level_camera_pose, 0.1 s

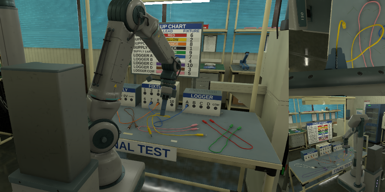R 85 337 892, -16 97 -19, 10 20 97, 2. Base. Camera 466, 0 28 96, 100 0 0
R521584473484597481510520597002 B500500500

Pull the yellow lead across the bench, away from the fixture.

R528593470489599488511514598000
